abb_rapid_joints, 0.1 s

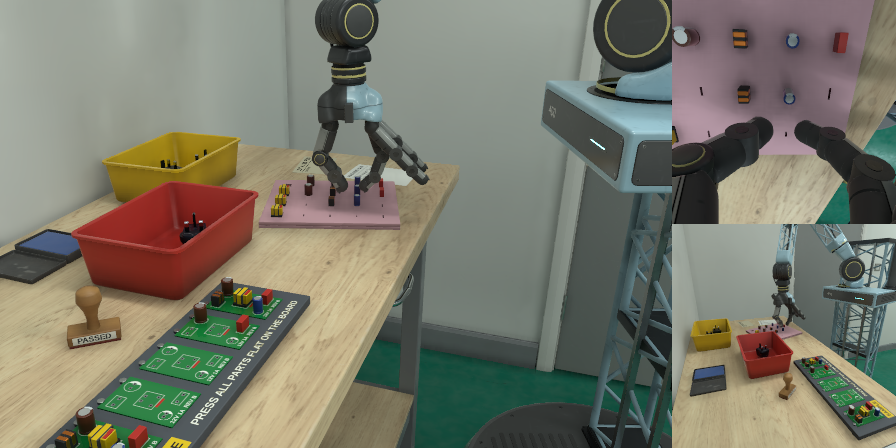R joints 47 35 39 132 -47 30 -148, 502 -105 69, -5 1 -100, -100 3 5, 19, tips 0 -22 176, 30 125 157, 0 20 178, -30 122 159. Torso joints 562. Camera 508 962 431, 2 -92 -39, -100 -2 0
MoveAbsJ [46.8,35.5,39.0,132.3,-47.1,30.5,-147.5], vmax, fine, tool0;
g_MoveTo 19.0;
Set_thumb [0.0,-22.3,175.9];
Set_index [30.3,124.6,157.1];
Set_middle [0.0,20.0,178.0];
Set_ring [-30.3,122.2,159.3];
Set_torso [562.3];

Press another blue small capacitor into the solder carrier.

MoveAbsJ [47.7,35.7,37.8,132.5,-48.8,30.0,-148.8], vmax, fine, tool0;
g_MoveTo 19.3;
Set_thumb [0.0,-21.9,175.9];
Set_index [30.3,124.2,157.4];
Set_middle [0.0,19.9,178.0];
Set_ring [-30.3,125.5,156.0];
